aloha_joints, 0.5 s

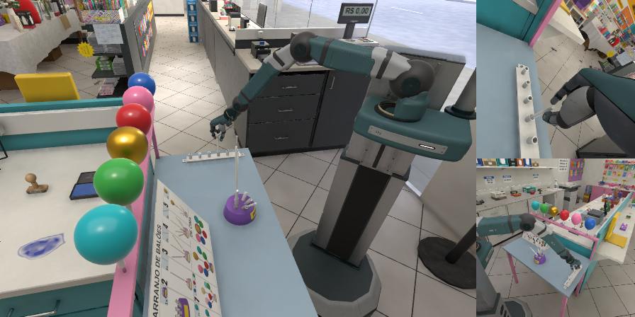R joints 86 76 68 -1 0, 121 -688 -16, 0 0 -100, 7 -100 0, 9, tips 15 30 125, 16 64 126, 6 44 74. Torso joints 829. Base. Camera 978 -18 673, -67 -43 -60, -55 83 3
[1.505, 1.329, 1.189, -0.025, -0.001, 0.09, 0.015, 0.030, 0.125, 0.016, 0.064, 0.126, 0.006, 0.044, 0.074, 0.829, 0.000, 0.000, 0.000]

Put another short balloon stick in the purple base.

[1.504, 1.339, 1.181, -0.030, -0.001, 0.00, 0.015, 0.036, 0.125, 0.016, 0.059, 0.126, 0.006, 0.044, 0.074, 0.829, 0.000, 0.000, 0.000]
